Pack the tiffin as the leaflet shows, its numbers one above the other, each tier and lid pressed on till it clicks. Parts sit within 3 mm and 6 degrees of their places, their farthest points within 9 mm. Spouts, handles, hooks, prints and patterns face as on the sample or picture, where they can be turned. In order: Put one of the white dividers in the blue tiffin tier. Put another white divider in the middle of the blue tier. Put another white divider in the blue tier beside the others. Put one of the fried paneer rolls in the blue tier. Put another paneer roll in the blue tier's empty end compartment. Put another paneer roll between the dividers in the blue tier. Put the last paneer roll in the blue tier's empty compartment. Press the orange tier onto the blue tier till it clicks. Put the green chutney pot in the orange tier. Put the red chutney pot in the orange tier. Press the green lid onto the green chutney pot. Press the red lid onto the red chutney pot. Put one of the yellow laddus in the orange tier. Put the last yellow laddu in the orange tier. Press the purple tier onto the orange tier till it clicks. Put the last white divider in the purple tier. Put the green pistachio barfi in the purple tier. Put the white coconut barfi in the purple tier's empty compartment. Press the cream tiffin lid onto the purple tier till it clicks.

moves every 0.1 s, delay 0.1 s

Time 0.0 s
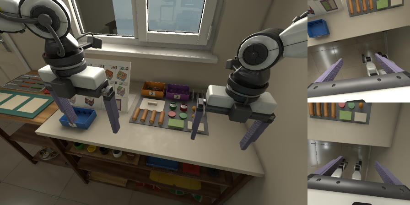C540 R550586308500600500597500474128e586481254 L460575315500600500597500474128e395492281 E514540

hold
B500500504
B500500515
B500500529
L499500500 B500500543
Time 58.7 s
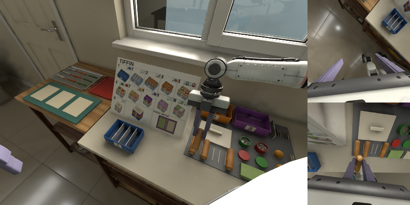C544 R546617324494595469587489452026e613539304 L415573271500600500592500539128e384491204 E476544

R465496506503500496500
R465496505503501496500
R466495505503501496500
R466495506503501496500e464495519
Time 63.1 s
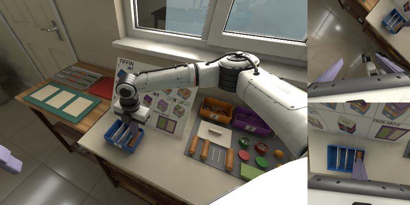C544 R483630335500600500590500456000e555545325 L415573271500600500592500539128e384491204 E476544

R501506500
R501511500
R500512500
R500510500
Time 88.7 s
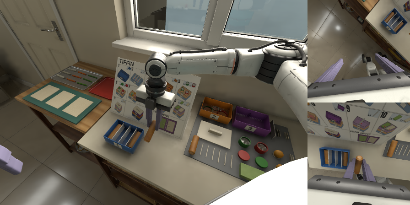C544 R501615335496600491590500456026e578538323 L415573271500600500592500539128e384491204 E476544

R465500508504500499500
R465502508503500499500
R466504508503500499500e460499501
R467507508504500499500
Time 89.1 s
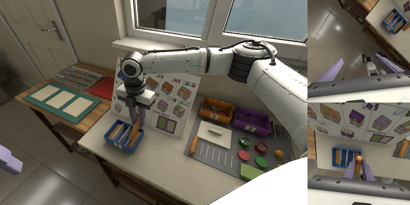C544 R483615339499600497590499457026e556537326 L415573271500600500592500539128e385491204 E476544

R475511506
R485515503502500500500
R494511502
R498504501
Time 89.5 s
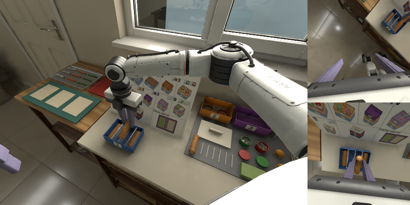C544 R475620341500600500590500457026e548539325 L415572271500600500592500539128e385491204 E476544

hold
hold
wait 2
R500508500
R500517499
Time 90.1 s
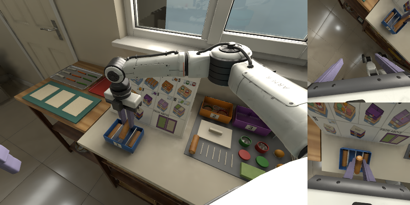C544 R475620341500600500590500457026e548539325 L415572271500600500592500539128e385491204 E476544

R500523499
R500523499500499500500
R500519498
R499513499500500500511
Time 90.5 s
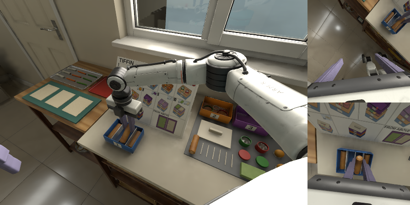C544 R475630341500600500590500457026e547545324 L415572271500600500592500539128e385491204 E476544

R500507500
R500502500
hold
hold
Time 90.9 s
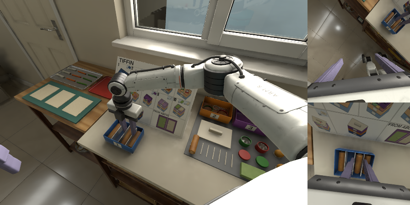C544 R475633340500600500590500457037e546547324 L415572271500600500592500539128e385491204 E476544

hold
R506491499501500499500
R515483497502500499500
R529481493504500498500e529483505
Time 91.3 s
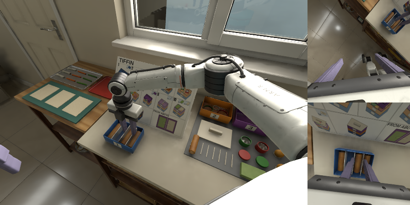C544 R477630340501600501590500457037e550544325 L415572271500600500592500539128e385491204 E476544

R541484490506501497500e537482504
R546488489507501497500e540485502 Le500501500
R549493488506500496500e540487500
R550495488506500496500 Le501502499
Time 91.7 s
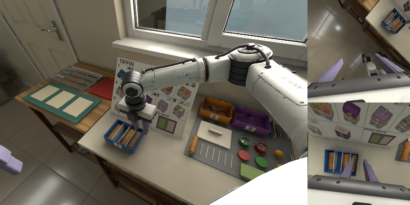C544 R495624335504599511590501456037e567537325 L415572271500600500592500539128e385492204 E476544

R550496488506501496500
R550497488506501496500
R550499488506501496500
R549500489507501496500
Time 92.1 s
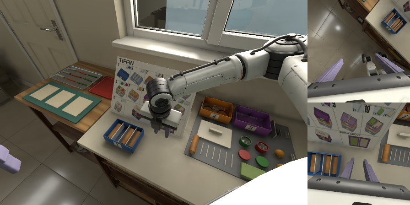C544 R517622330509597521590501456037e585534321 L415572271500600500592500539128e385491204 E476544

R549502488507501495500
R548505488506501495500
R544509490505500496500
R531514493504500497500
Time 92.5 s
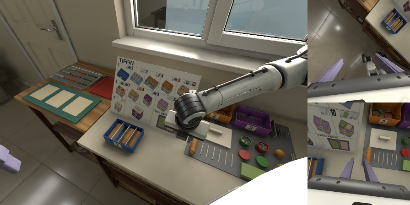C544 R536623325515594529589500455037e597535316 L415572271500600500592500539128e385491204 E476544

R516517496
R506511498
hold
R500501500500500500500
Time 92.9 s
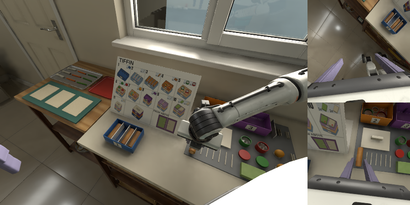C544 R545629323517593533589500455037e603539312 L415572271500600500592500539128e385491204 E476544

hold
R500500500
R500501500
R501508500
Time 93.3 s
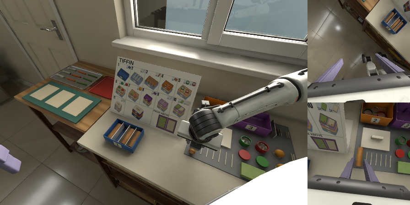C544 R545629323517593533589500455037e603539312 L415572271500600500592500539128e385491204 E476544

R502516500501500500500
R501518500e495506503
R500516499500500500492e494506503
R500514500e497505502
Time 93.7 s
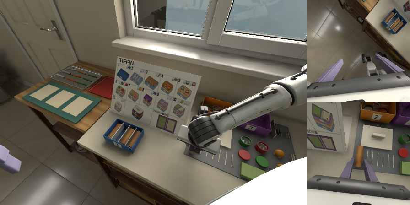C544 R546636323517593534589500455037e601542313 L415572271500600500592500539128e385491204 E476544

R501511500e497504501
R500505500
hold
hold
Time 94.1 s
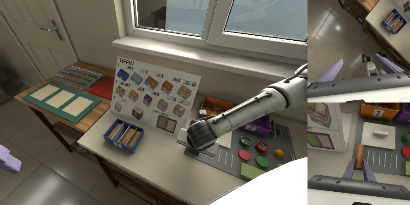C544 R546639323517593533589500455029e600543313 L415572271500600500592500539128e385491204 E476544

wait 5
R501501500
hold
hold
hold
R500500500500500500497
hold
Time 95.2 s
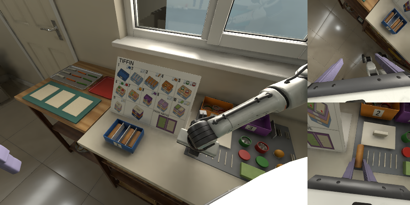C544 R546640323517593534589500455029e600543313 L415572271500600500592500539128e385491204 E476544

R500500500500500500496
hold
hold
hold
